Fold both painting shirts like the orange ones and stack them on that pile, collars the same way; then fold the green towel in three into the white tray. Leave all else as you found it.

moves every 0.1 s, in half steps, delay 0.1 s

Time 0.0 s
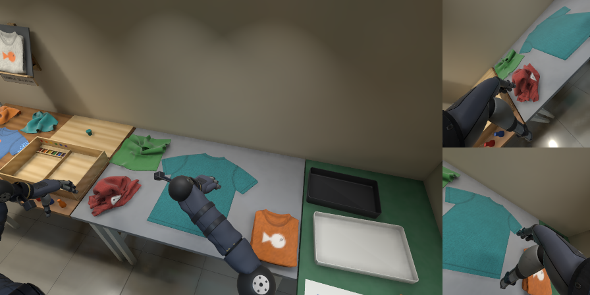C546 R478703376500600500548500588096t515488623i521606624m504606625r487607622l472604602e518677295 L345713377500600500452500413096t515512623i521394624m504394625r487393622l472396602e302722312

hold
B504500502
B514500508
B527500515
B539501522
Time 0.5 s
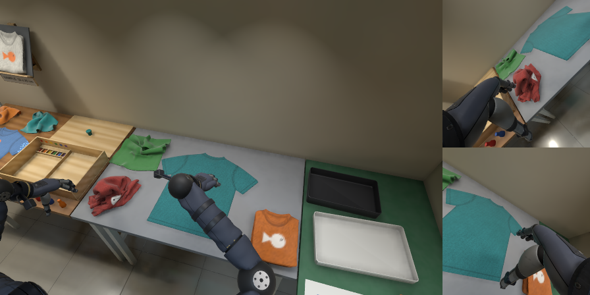C546 R478702379500600500547499588096t515488623i521606624m504606625r487607622l472604602e519677299 L345712379500600500453501412096t515512623i521394624m504394625r487393622l472396602e303722313

L501504506 B549501527
L499502503 B556502530
R498500501 B560502533
R498500501 B560502533
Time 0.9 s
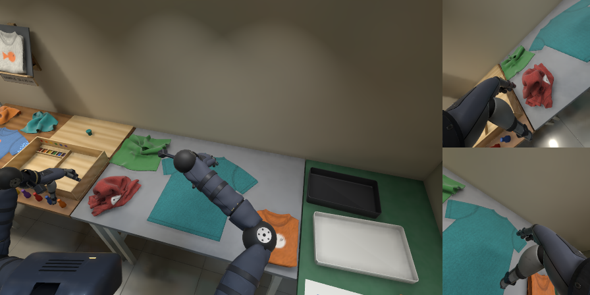C546 R476702405500600500539500592096t515488623i521606624m504606625r487607622l472604602e523677325 L343713393500600500461500408096t515512623i521394624m504394625r487393622l472396602e307722323

B558502531
B553501529
B544501524
B533501518
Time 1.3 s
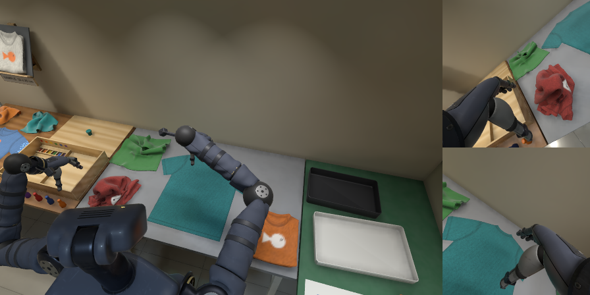C546 R471703433500600500531500595096t515488623i521606624m504606625r487607622l472604602e526677358 L340713409500600500469500405096t515512623i521394624m504394625r487393622l472396602e311722335

R501496493 L500498496 B521500511
hold
R502496495 L502496495
hold
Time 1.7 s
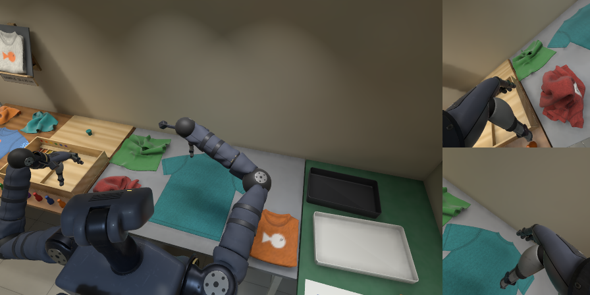C546 R469703441500600500528500596096t515488623i521606624m504606625r487607622l472604602e526677371 L339713414500600500472500404096t515512623i521394624m504394625r487393622l472396602e312722340

hold
hold
hold
hold
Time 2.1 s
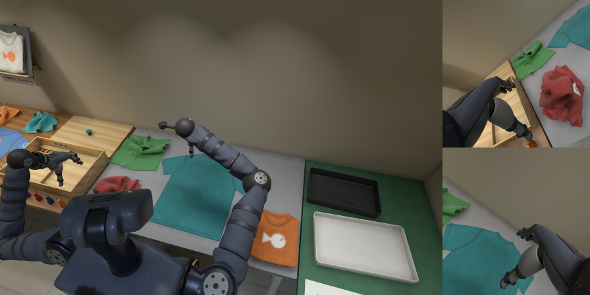C546 R469703441500600500528500596096t515488623i521606624m504606625r487607622l472604602e526677371 L339713413500600500472500404096t515512623i521394624m504394625r487393622l472396602e312722340

hold
R500494500 L500494500
R500482500e500482500 L500482500e500482500
R500464500e500464500 L500464500e500464500
